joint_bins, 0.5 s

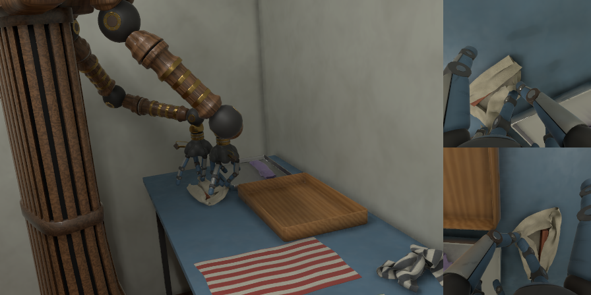R joints 48 43 -105 96 42 -82 -60, 556 -96 65, 0 4 -100, -45 89 4, 0, tips 0 -4 175, 146 0 157, -1 14 178, -146 0 158. L joints 42 46 -107 94 44 -81 -39, 555 78 59, 0 1 -100, 20 98 1, 0, tips 0 10 184, 115 0 177, 0 -8 183, -124 0 174. Torso joints 583. Base. Camera -580 -1548 725, 59 76 -26, 77 -63 -8

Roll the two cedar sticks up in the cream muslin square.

135 118 130 128 123 136 143 0 128 128 128 128 128 128 128 128 128 128 128 128 134 128 125 123 128 134 121 0 128 128 128 128 128 128 128 128 128 128 128 128 128 128 128 128
